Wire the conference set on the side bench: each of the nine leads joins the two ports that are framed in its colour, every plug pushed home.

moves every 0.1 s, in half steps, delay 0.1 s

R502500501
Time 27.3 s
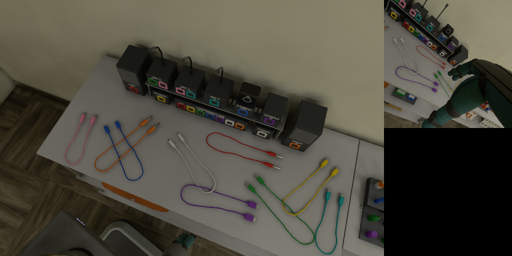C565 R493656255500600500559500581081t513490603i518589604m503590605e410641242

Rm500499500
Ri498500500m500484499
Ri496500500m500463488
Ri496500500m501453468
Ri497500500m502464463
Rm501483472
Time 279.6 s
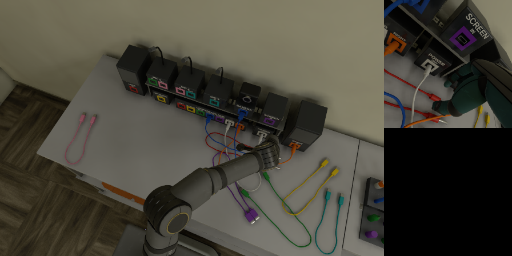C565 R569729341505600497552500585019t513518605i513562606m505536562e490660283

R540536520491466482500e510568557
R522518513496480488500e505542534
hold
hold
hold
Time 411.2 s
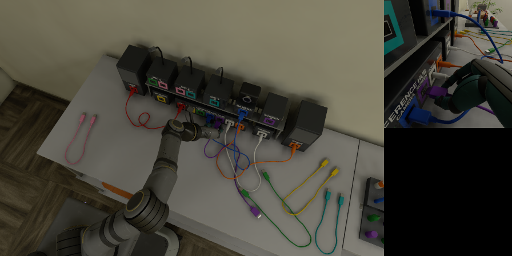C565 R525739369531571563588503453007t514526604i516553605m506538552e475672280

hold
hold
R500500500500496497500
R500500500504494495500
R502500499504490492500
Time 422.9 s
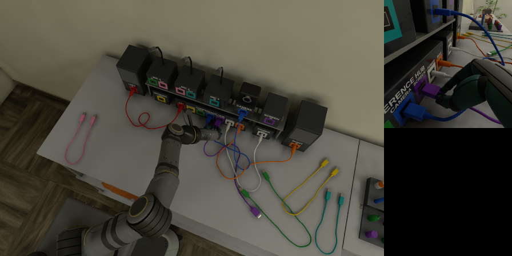C565 R525740368529572563591500458000t513529604i514546605m505537561e477674278

Rt501510497i502488496m500500497
Rt501506498i502491497m500500497
hold
Rt501507498i502490497m500500497
Rt501509497i502489496
Rt501510497i502488495m500500498
Rt501513496i502485494m500500498
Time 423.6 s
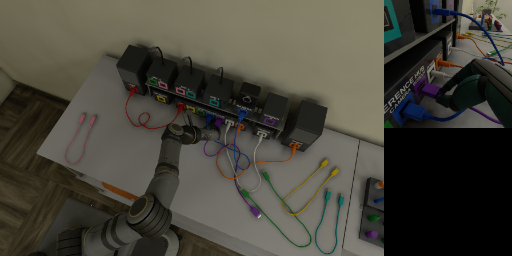C565 R525740368529572563591500458000t513529604i515545606m505537555e477674278

R503498500
R504498502m500501498
R506498505t501513495
R504498509
R502500513
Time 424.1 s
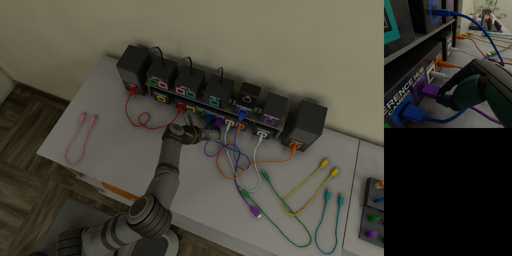C565 R525740368529572563591500458000t512530604i515545606m505538553e477674278

R502500516
R504502519
R504500522
R503502525
R502502526
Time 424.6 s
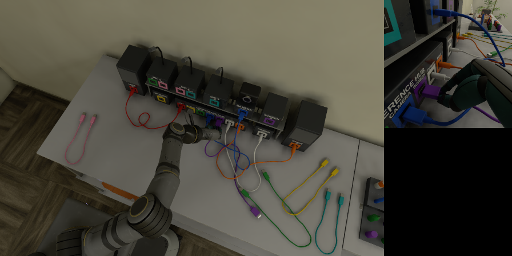C565 R526740368530572562590499457000t510531604i514546606m505538553e477675279

R502502526
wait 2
R503502520
R502502523
R505502526
R503502528
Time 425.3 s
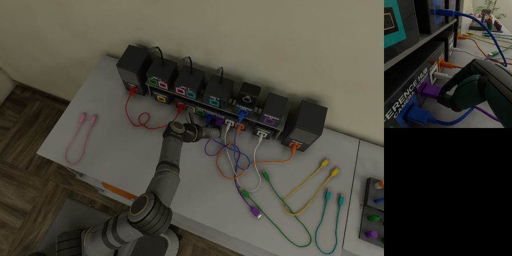C565 R526740369530572562590499457000t511531604i514546606m505538553e477676280

hold
hold
R504502519t503508498i502489496m500500502
R503500510t502501500i500500499m500500505
R502500503t502495501i499507499m500498507
R499500496t502494501i499508499m500499505
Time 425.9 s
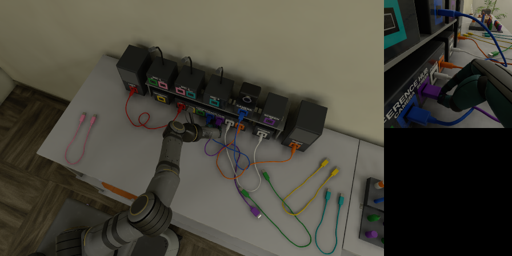C565 R526740369530572563591500458000t511530604i513546606m505537556e477675279

R501498494t503493501i499508499
R501498494i499508500m500500502
R499498496t502496500i500503500m500500502
R499496496t501496500i500503501
R498492494t500496500i500503501m500500502
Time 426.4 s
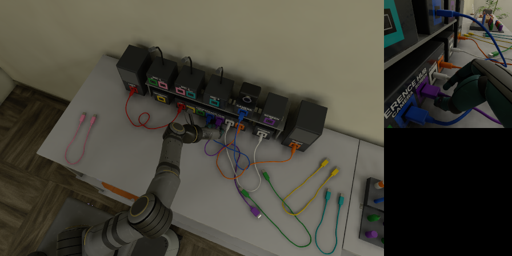C565 R526739369529572563591500458010t513523605i513555605m505536561e477674278

R497488492t499497500
R494478485t499496500i500505500e489476486
R488470474e485466476
R481458457e476452461
R474456442e469444448
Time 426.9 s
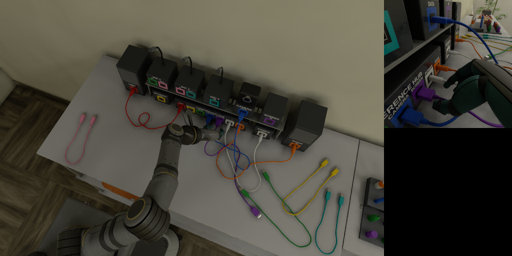C565 R524735365529572563591500458018t513518605i513561605m505536563e474669273

R474460442t500499500
R478472454
R488484474
hold
hold
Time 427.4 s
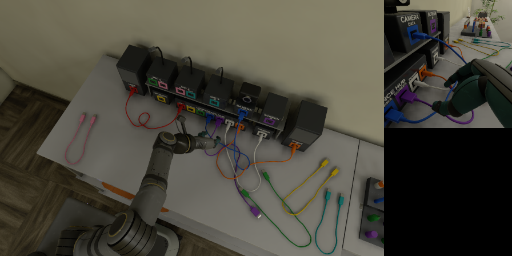C565 R520728355529572563591500458019t513517605i513562605m505536563e469661266

hold
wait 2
R501478502
R501452502
R500418503
R501398502
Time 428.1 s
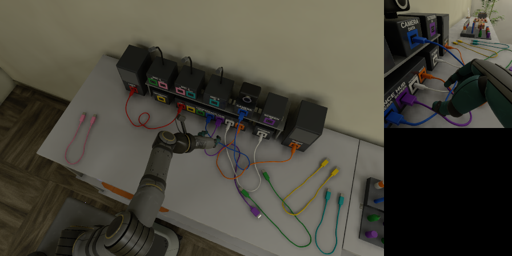C565 R520723355529572563591500458019t513517605i513562605m505536563e466658264

R500402503
R500422503
R500454503
hold
hold
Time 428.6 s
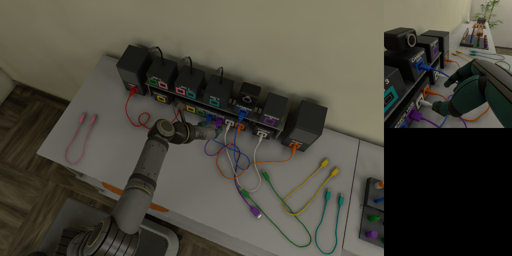C565 R520706355529572563591500458019t513517605i513562605m505536563e461654262

R500500500
hold
B500499500
B500494500
B500483500
B500470500
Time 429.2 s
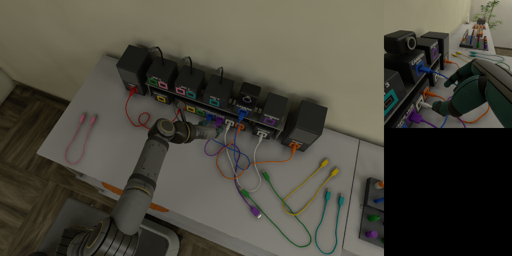C565 R522705354530572563591499458019t513517605i513562605m505536563e464654261

B499459500
B499450500
B499442500
B500437499
B500434499
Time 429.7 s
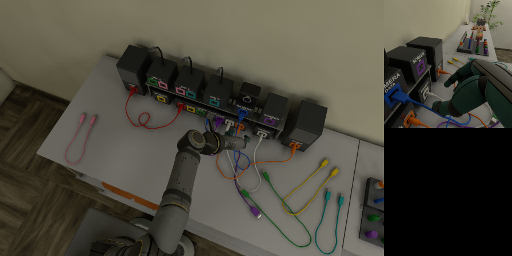C565 R548705343529572563591499458019t513517605i513562605m505536563e489654250

B499434500
B499436500
B499441500
B500448500
B500457500
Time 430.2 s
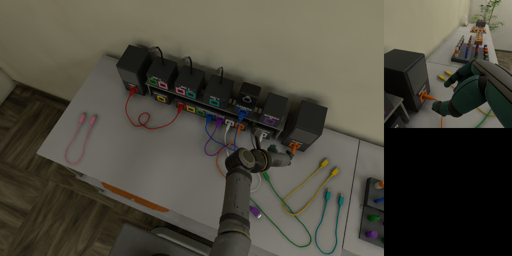C565 R578706331529572563591500458019t513517605i513562605m505536563e519654238

B500468500
B500479500
R497498502500500500500
hold
hold
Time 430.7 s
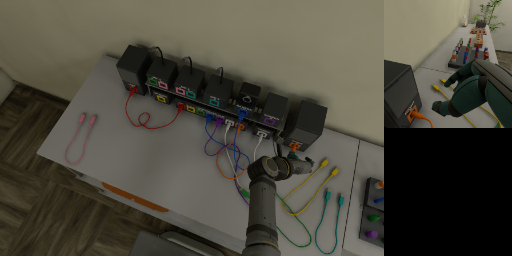C565 R587705327529572563591500458019t513517605i513562605m505536563e528654234

hold
hold
hold
hold
R498508497500492500500
R494520489500484500500
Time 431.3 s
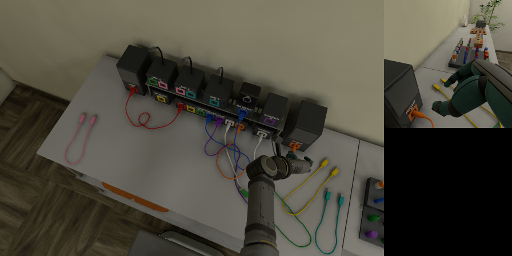C565 R587706327529572564591500459019t513517605i513562605m505536563e528654234

R487540480500468500500
R482558469500454500500
R475574464501442502500
R472580459500436503500
R468582457500434503500
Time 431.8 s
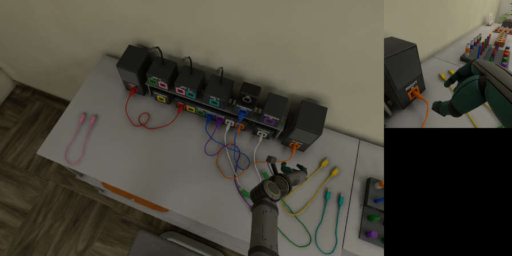C565 R582719321505572569600500493019t513517605i513562605m505536563e529656221

R465578453500434500500
R463566453501436502500
R464552455501442502500
R470536463498454501500
R477522472498468501500
